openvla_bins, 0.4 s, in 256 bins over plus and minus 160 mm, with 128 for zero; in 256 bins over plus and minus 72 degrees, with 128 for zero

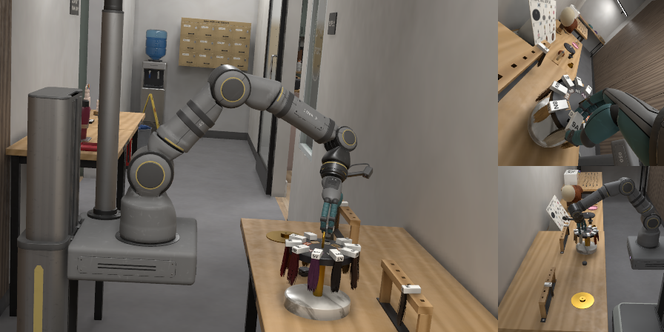R 187 141 1546, -9 98 16, -28 13 -95, 31, tips 13 17 105, 18 60 106, 3 61 106. Base. Camera 594, 8 -98 -19

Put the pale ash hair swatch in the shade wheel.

128 129 128 128 128 127 52 128 128 128 128 128 128 128 128 128 128 128 128
